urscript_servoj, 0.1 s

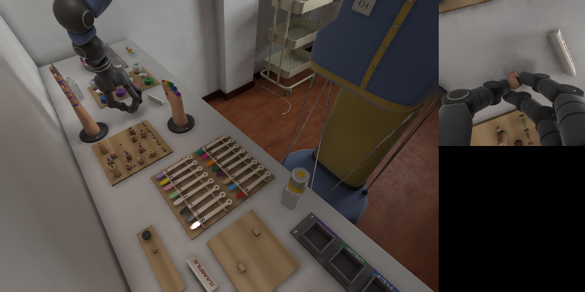R joints 108 44 -128 85 -75 20 -38, 798 -454 821, -17 -3 -99, -95 26 16, 0, tips 0 -13 174, 15 19 178, -15 -4 173. Torso joints 615. Base. Camera 853 332 1365, -32 -58 -75, -85 53 -5
servoj([1.8928, 0.7608, -2.2350, 1.4801, -1.3105, 0.3451, -0.6630])
rq_move(255)
set_thumb([0.000, -0.013, 0.174])
set_index([0.015, 0.019, 0.178])
set_middle([-0.015, -0.004, 0.173])
set_torso([0.615])
set_base([0.000, 0.000, 0.0000])

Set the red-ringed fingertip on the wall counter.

servoj([1.8779, 0.7630, -2.2326, 1.4801, -1.2960, 0.3316, -0.6595])
set_thumb([0.000, 0.012, 0.161])
set_index([0.015, -0.013, 0.162])
set_middle([-0.015, -0.018, 0.164])
set_base([0.000, 0.000, 0.0001])
